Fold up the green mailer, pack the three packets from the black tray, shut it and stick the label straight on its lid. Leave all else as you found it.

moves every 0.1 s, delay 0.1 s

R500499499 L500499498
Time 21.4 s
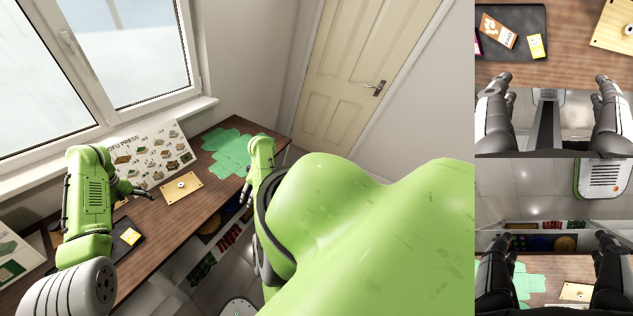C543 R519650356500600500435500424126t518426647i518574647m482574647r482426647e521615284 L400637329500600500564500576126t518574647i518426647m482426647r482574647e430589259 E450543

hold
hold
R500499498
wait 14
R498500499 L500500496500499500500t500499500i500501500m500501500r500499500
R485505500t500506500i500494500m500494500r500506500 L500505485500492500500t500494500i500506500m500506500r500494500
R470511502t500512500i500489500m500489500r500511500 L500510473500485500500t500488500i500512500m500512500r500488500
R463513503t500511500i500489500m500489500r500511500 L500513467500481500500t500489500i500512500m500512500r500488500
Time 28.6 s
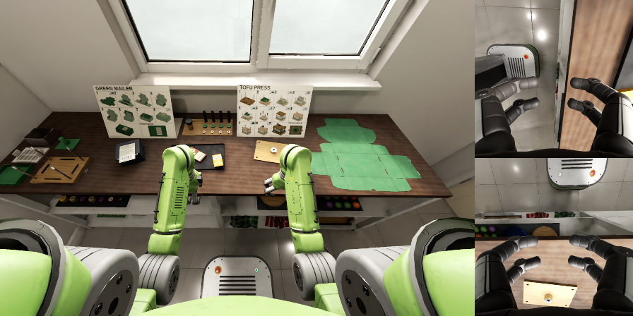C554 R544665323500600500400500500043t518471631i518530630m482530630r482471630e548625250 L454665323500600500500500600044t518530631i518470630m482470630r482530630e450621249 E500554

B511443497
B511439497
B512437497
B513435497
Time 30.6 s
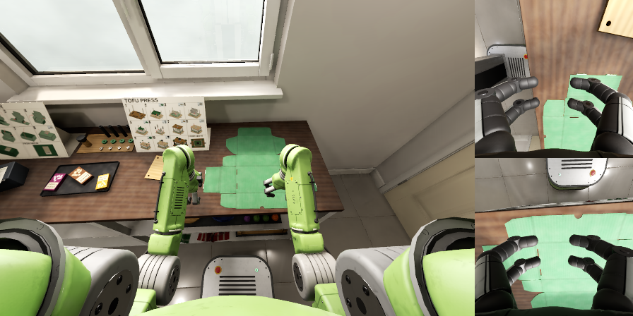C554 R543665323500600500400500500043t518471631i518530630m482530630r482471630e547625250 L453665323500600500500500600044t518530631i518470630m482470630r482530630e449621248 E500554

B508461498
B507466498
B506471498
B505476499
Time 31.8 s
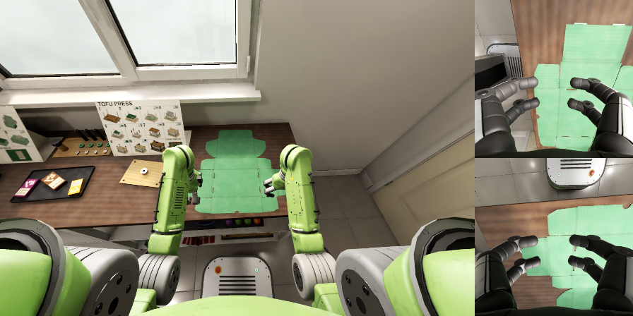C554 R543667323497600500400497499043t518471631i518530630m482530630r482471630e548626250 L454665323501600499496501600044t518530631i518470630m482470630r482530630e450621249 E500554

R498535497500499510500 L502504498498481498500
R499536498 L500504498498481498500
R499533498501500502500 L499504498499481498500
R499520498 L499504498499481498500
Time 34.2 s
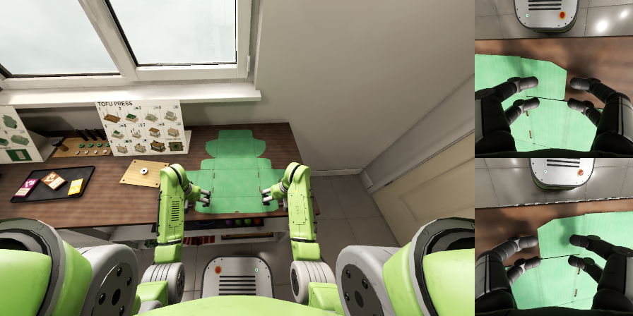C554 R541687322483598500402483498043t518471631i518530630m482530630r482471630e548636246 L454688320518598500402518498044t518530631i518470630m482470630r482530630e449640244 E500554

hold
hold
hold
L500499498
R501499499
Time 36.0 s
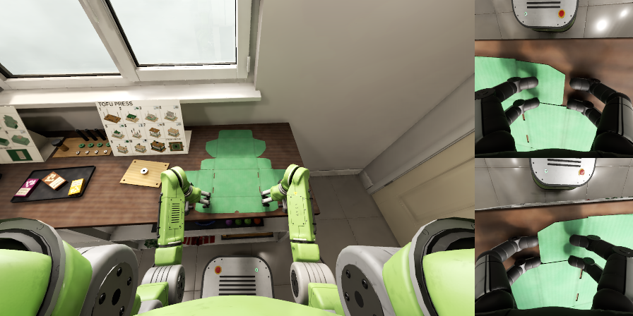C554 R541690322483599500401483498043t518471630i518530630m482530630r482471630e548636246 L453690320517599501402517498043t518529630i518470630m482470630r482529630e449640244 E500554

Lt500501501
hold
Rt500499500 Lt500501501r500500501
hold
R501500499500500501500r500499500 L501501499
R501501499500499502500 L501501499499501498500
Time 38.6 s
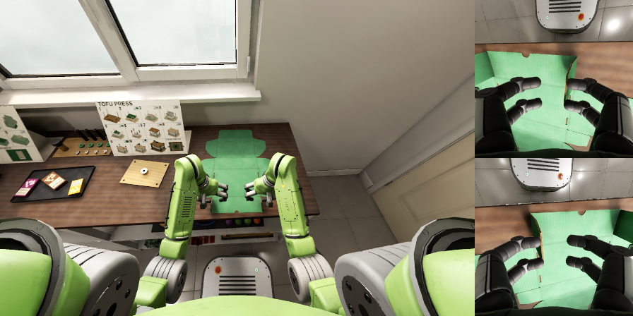C554 R519672322475597499403475498035t518475628i518526630m482526630r482476627e547634250 L477672321526597501403526498034t518524627i518474630m482474630r482523627e450638249 E500554

R483510499500500506500t500497501i500503500m500503500r500495502 L516510500500500495500t500503501i500497501m500497501r500504502
R490512499r500496501 L510512499500500497500r500504502
R496514498r500496501 L505514499r500503501
R498515498501500501500r500497501 L502515499
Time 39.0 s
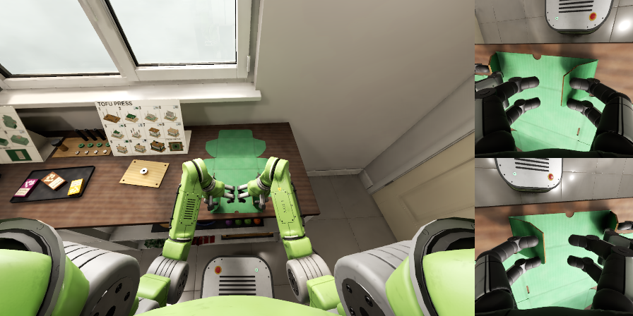C554 R511678321468595498405468498043t518470631i518529630m482529630r482470630e547637248 L484678320532595500405532498043t518530631i518471631m482471631r482530631e450641247 E500554

R499516499r500498501 L501516499
R499516499r500499501 L501516499
R499511499r500500501 L500511499
R500504499
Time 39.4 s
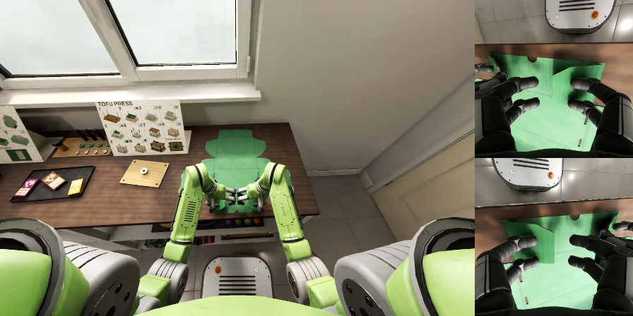C554 R511684321467595499405467498044t518470631i518530630m482530630r482469631e547638247 L484684320532595500405532498043t518530631i518470631m482470631r482530631e450642246 E500554

R504491500 L495491499
R510478500500500499500r500500501 L490478499
R518475499500500497500 L482475499500500503500
R525480499500500494500r500501500 L475481499500500507500
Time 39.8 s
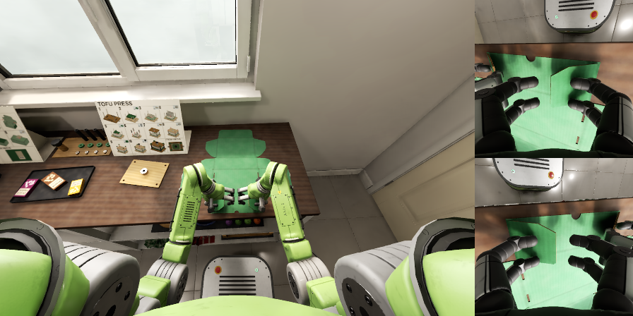C554 R514679321468595499405468498044t518470631i518530630m482530630r482469632e547637247 L481679320532595500405532498043t518530631i518470631m482470631r482531631e450640247 E500554

R530490500500500492500 L471490498500500509500r500499500
R532499501500500491500r500501499 L469499499499500509500
R526501515500500493500 L473501514499500507500
R517499534500500495500 L481498534500500504500
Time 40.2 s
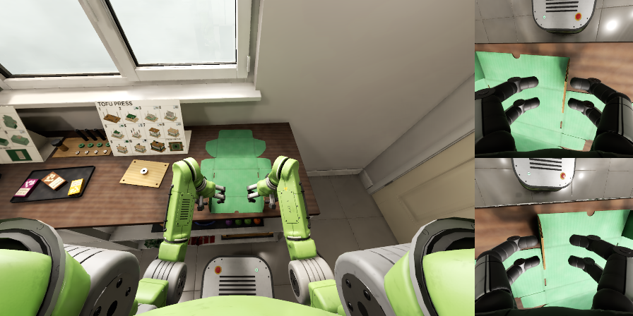C554 R525676321477597500403477498044t518470631i518530630m482530630r482470631e547635248 L470676320522598500402522498044t518530631i518470631m482470631r482530631e450638247 E500554

R518498545 L481498543500500502500
R525500543500500498500 L474501541500500502500
R534503533 L464504532
R542505522 L457505521
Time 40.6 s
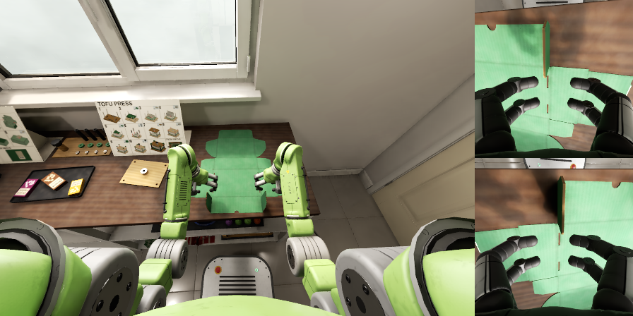C554 R536676339482598499402482498044t518470631i518530630m482530630r482470631e548631265 L458676337518598499402518498043t518530631i518470631m482470631r482530631e448635264 E500554

R546506516 L453505515
R547507516 L452506514
R543515515 L456515513
R537525512 L463526510
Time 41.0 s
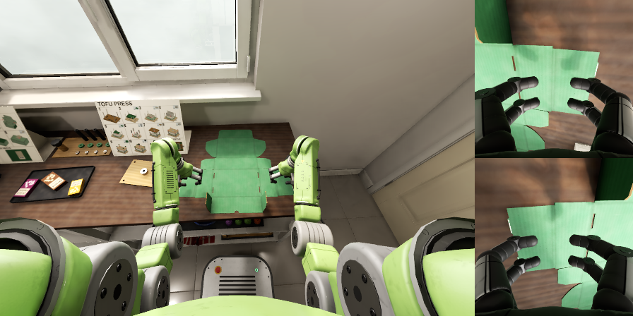C554 R553679346482598499402482498044t518470631i518530630m482530630r482470631e553630272 L441679344518598500402518498043t518530631i518470631m482470631r482530631e444634271 E500554

R524522506 L476522505
R510510501 L490509501
hold
L501499497
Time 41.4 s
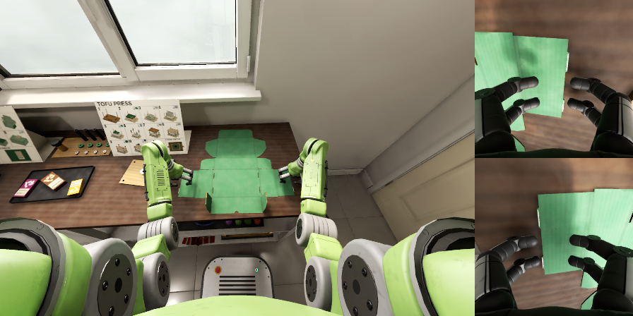C554 R564687349482598499402482498044t518470631i518530630m482530630r482470631e556631275 L430686347518598500402518498043t518530631i518470631m482470631r482530631e440634273 E500554

hold
hold
R499500500
R499500500 L500500501
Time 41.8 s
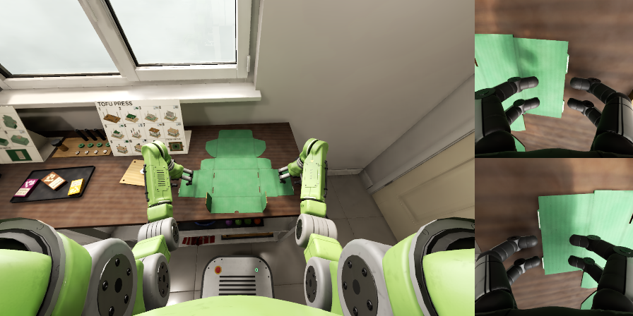C554 R564686350482598500402482498044t518470631i518530630m482530630r482470631e556631275 L430686347518598500402518498043t518530631i518470631m482470631r482530631e440634273 E500554

hold
R499499499
hold
hold
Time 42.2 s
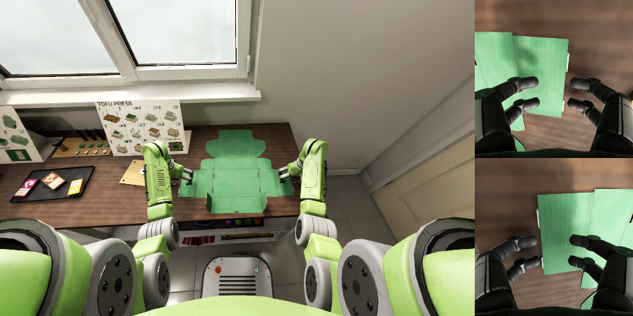C554 R564687350482598499402482498044t518470631i518530630m482530630r482470631e556631275 L430687347518598500402518498043t518530631i518470631m482470631r482530631e440634273 E500554

R500502499 L500502499
R499506498 L500506500500501500500
R499508498 L500508500
R499508499 L501508499
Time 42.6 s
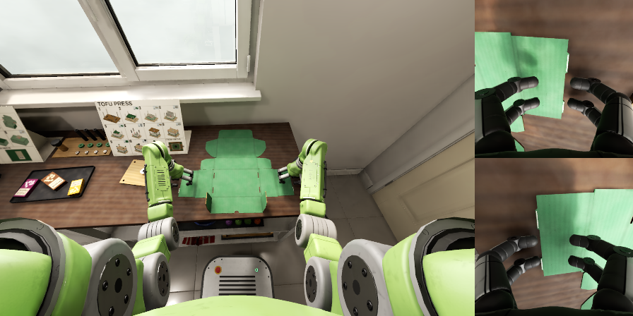C554 R563688350482598499402482498044t518470631i518530630m482530630r482470631e556631275 L430688347517598500402517499043t518530631i518470631m482470631r482530631e440635273 E500554

R497505499 L503505499
R494502499 L506503499
R492502499 L507503499
R493501499 L507502498
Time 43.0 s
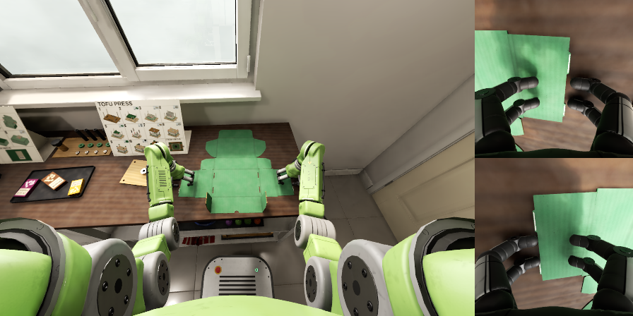C554 R562690350483599500402483498044t518470630i518530630m482530630r482470630e555632275 L431690348517599500401517499043t518530630i518470631m482470631r482530630e441635274 E500554

R495498499 L506498498
R495493498 L505494498
R495486498t500503500r500502500 L505487499t500497500
R494481498 L507480499t500496499
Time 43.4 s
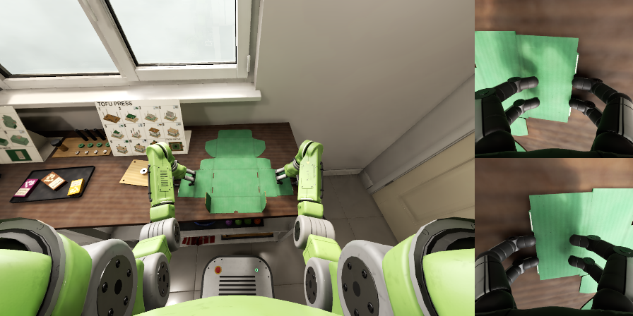C554 R561688349483599500401483498047t518467631i518530630m482530630r482468631e555632274 L433689347517599500401517499046t518533632i518470631m482470631r482532631e441635273 E500554

R491480498t500506499r500504499 L510479498t500494499r500496499
R488480498r500506498 L512480498t500493498r500495499
R485482498t500508498 L515483499t500492498r500494498
R482485498r500507498 L517485499t500491498r500493498
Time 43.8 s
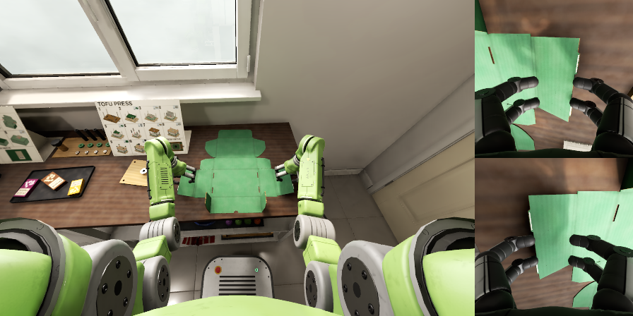C554 R558680350483599500401483498048t518466632i518530630m482530630r482467631e554630275 L435680348517599500401517499047t518534632i518470631m482470631r482533632e442633274 E500554

R480488498t500509498 L520487499t500491498r500493498
R481490498r500506499 L520489499t500491498r500493499
R491488499t500507499r500505500 L510487499
R501486502r500502501 L499486502
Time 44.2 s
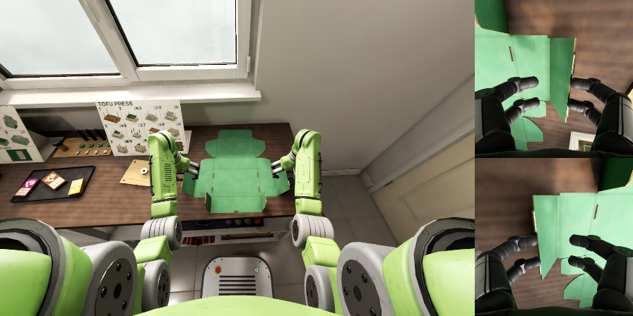C554 R552673350484599500401484498042t518472630i518530630m482530630r482472629e552628276 L441673348516599500401516499042t518528629i518470631m482470631r482528629e444631275 E500554

R499490517t500498500r500499501 L500491517t500502501r500501501
R490499532t500495501r500497501 L509500532t500505502r500504501
R484506541r500496500 L514506541
R483509542t500497501r500497500 L516508543t500503501
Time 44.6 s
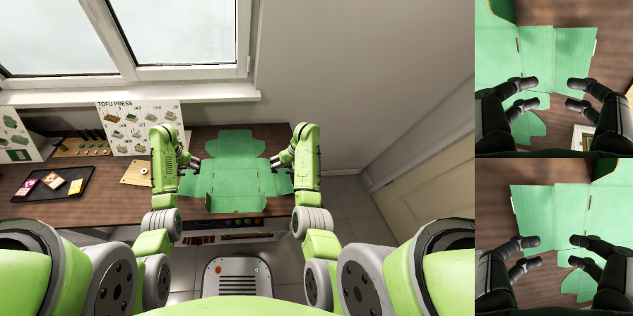C554 R550670357482598499402482498041t518473630i518530630m482530630r482473630e553625283 L443670355517598500402517499040t518527630i518470631m482470631r482527630e443628282 E500554

R481514538 L518514539
R481520532 L519520533
R484529522 L516529522
R488534513 L511534513
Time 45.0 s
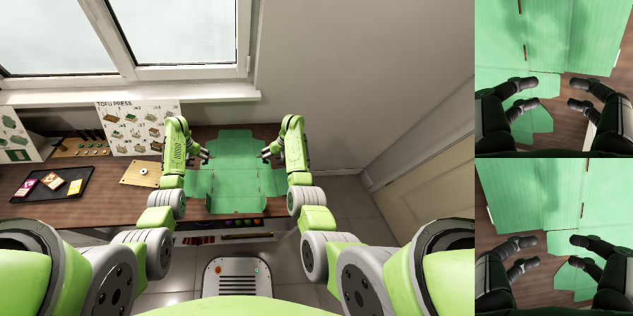C554 R543677372483598498402483498044t518470630i518530630m482530630r482470630e550620296 L450677371517598498402517499043t518529631i518470631m482470631r482529630e445624295 E500554

R493524505 L506524505
hold
hold
hold
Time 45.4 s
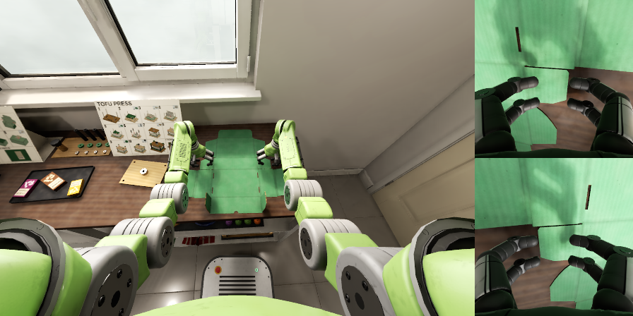C554 R539686376482598499402482498044t518470630i518530630m482530630r482470630e549620299 L453687375518598499402517499043t518529631i518470631m482470631r482529630e446623298 E500554

hold
hold
R501500499
hold
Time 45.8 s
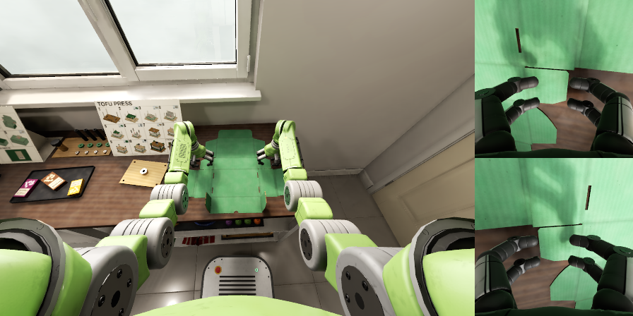C554 R539686377482598500402482498044t518470630i518530630m482530630r482470630e549620300 L453687375518598500402518499043t518529631i518470631m482470631r482529630e446623298 E500554

R501499498
hold
hold
hold
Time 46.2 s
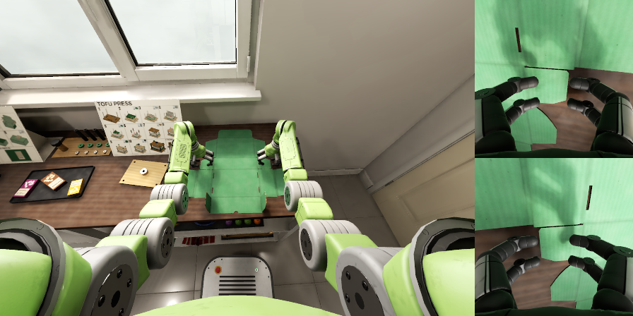C554 R540686377482598500402482498044t518470630i518530630m482530630r482470630e549620299 L453687375518598500402518499043t518529631i518470631m482470631r482529630e446623298 E500554

R499502499500500501500 L499502499500500499500
R499505500 L498504499500500498500
R499507500500500501500 L498507499
R499508499 L500508499
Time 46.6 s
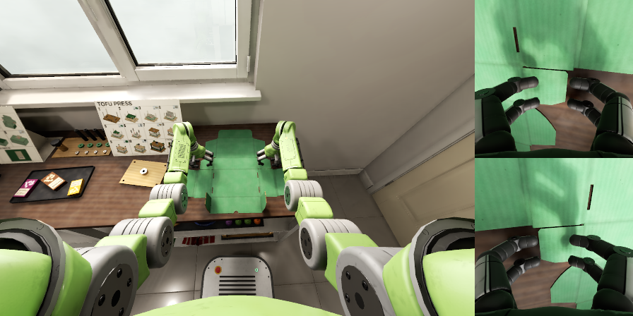C554 R539688377481598499402481498044t518470630i518530630m482530630r482470630e549620300 L452688375519598500402519499043t518529631i518470631m482470631r482529630e446623298 E500554

R497505499 L503506499
R495502498 L506502499
R493501498r500500501 L508502498
R493501499 L507502499
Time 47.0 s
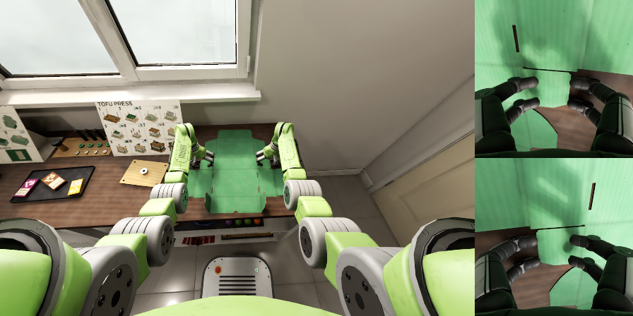C554 R538690377482598500402482498045t518469630i518530630m482530630r482469630e549620301 L454689376519598500402519499044t518531630i518470631m482470631r482530630e446623299 E500554

R494498499 L506499499
R495494498 L505494498
R493487498t500505500r500504500 L507487498r500497500
R491479498t500506499 L509480499t500495499
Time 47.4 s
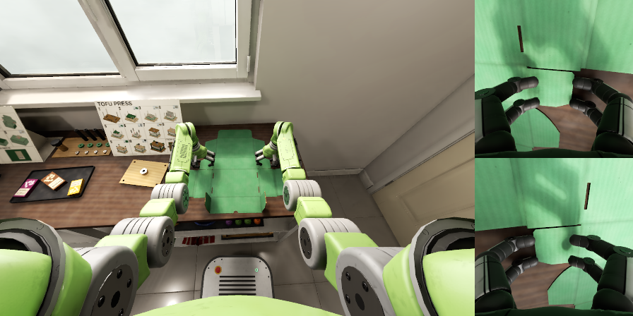C554 R537687377482598500402482498048t518466632i518530630m482530630r482466632e548620299 L455687375518598500402518499048t518535632i518470631m482470631r482534631e447623298 E500554

R488476497t500507498r500506498 L512477498t500493498r500494499
R484478497t500509497r500507498 L516478498500500499500t500491497
R481483497r500508497 L519482498t500490497r500492498
R478487497t500509498r500508498 L522487498t500490497r500492498
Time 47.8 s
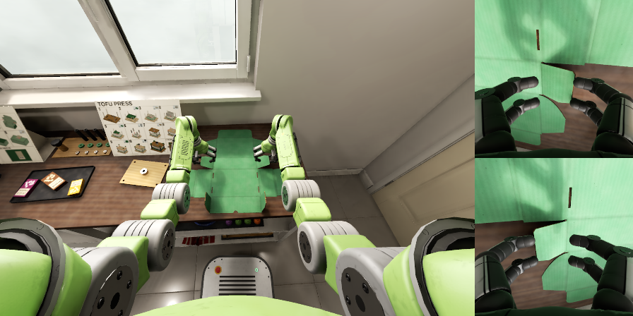C554 R534678378482598500402482498047t518467631i518530630m482530630r482467631e547619300 L458678376518598501402518499048t518534631i518470631m482470631r482533631e448622299 E500554

R476491497499500502500t500509499r500507499 L524492498t500491498r500493499
R475495497 L526495498499500498500r500495501
R475499497498500503500r500502502 L526499498499500497500t500495501
R475501497499500504500t500500502r500499503 L525502498499500496500t500498502r500501504
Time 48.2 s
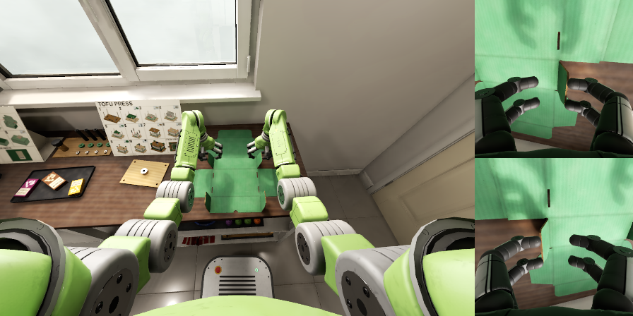C554 R524672378481598500402481498037t518477628i518530630m482530630r482477627e543617302 L468672377519598501402519499037t518524627i518470631m482470631r482523627e452621300 E500554

R475504497499500505500t500497503r500496504 L524504498499500495500t500501503r500504505
R477506497499500505500t500495503r500494504 L524506498499500495500t500504504r500507505
R478509497499500504500t500494504r500492505 L523509498500500496500t500506504r500509505
R480512497500501504500t500493503r500491504 L521512498500500496500t500507503r500511505
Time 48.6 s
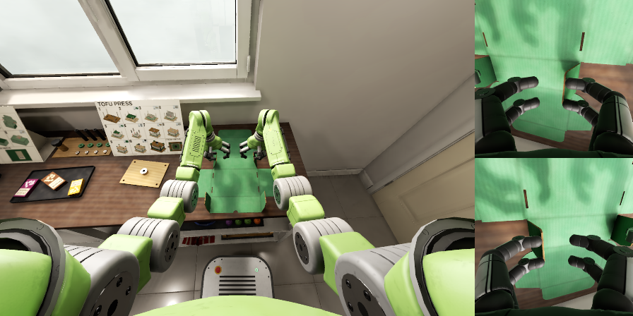C554 R514674377475597499403475498041t518473631i518530630m482530630r482473631e540618301 L478674376524597500403524498039t518526631i518470631m482470631r482526631e455621300 E500554

R485511499t500497500r500494502 L514511499t500505501r500504500
R492513497500500502500t500498499r500498499 L507513498500500498500
R496514497r500501498 L504515497t500502500r500499498
R497515498 L503515498
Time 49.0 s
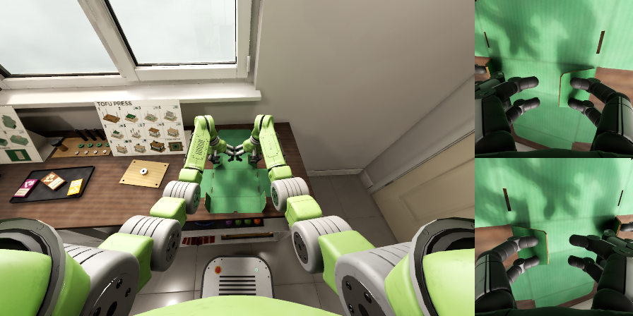C554 R510680376472596499404472498043t518470631i518529630m482529630r482469631e539619300 L482680376528596500404528498043t518530632i518471631m482471631r482530631e456622299 E500554

R497515499 L503515499t500500499
R498514499 L503515499
R498509498i500501501m500501501 L503509499
R499501498m500502501 L501501498i500498500m500498500
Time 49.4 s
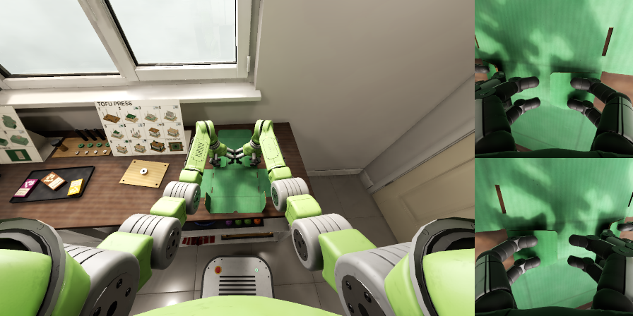C554 R509685376471596499404471499043t518470630i518529630m482529630r482471630e539620300 L482685376529596500404529498043t518530631i518471631m482471631r482529630e456622299 E500554

R503487498i500502501r500499501 L496487498t500499500
R510475499501500498500 L490475498500500502500
R520474500501500496500i500501500 L480474499500500504500
R528482499500500495500i500500499m500500499 L473482498500500505500i500501500
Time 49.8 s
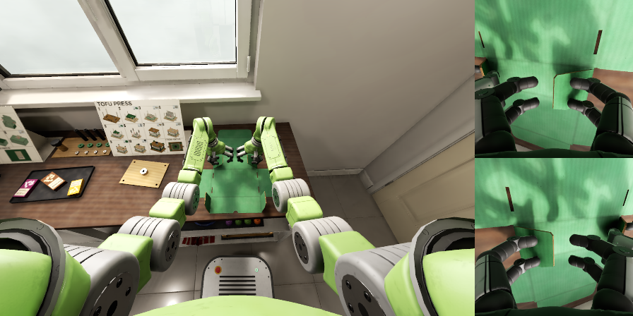C554 R512679376473596500404473498045t518470630i518530631m482530631r482470631e540620299 L479679376527596500404527498044t518530631i518470631m482470631r482530630e455622298 E500554

R532492499499500494500 L469492499500500506500i500501500m500501500
R531500500499499495500m500499500 L469500499500501505500
R520502500500500497500 L480502499499501503500
hold
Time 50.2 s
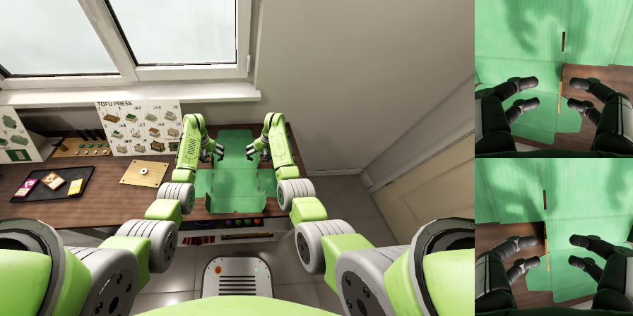C554 R525676377479598499402479498044t518470630i518530630m482530631r482470631e543619300 L466676376521598500402521499043t518530631i518470631m482470631r482530631e451622298 E500554

R501499499500500499500 L499499499500500501500
hold
hold
R499498480500500499500t500498501i500502501m500503501r500498501 L496496477500500501500
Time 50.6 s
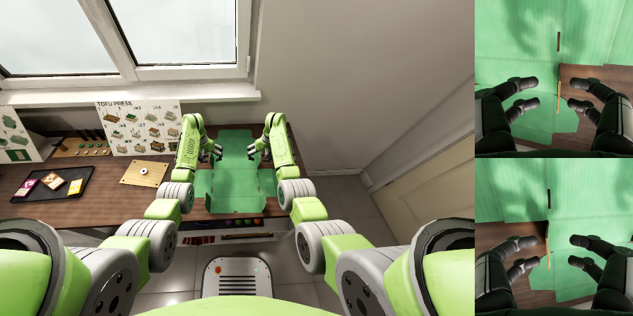C554 R526676377480598499402480498044t518470630i518530630m482530631r482470631e544619300 L466676376520598500402520499043t518529631i518470631m482470631r482530631e451622299 E500554

R498497462500500498500t500494506i500508508m500508508r500492508 L490493458
R494496453500500497500t500490513i500513516m500514515r500487515 L480492452500499501500
R488495455500500495500t500486514i500511513m500511512r500489512 L470492458500500501500
R478499461500500491500i500510508m500510508r500490508e488505472 L461496468e493506485
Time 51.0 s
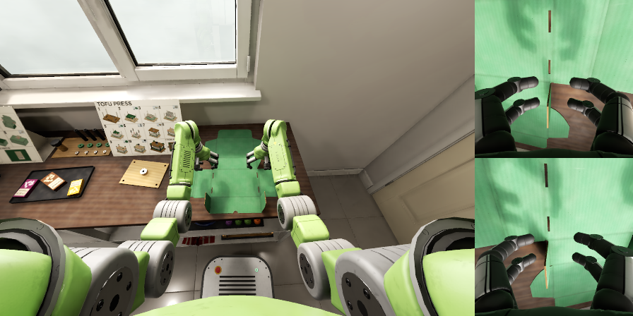C554 R524675362484599500401484498063t518462640i518541642m482541642r482459642e543625288 L459674360518598501402518498043t518529631i518470631m482470631r482530631e449629286 E500554

R470504469500500488500r500495503 L454498477
R474516479499500490500 L450499482
R482526486499500494500 L452502482
R492519492500500497500t500499500 L460514486
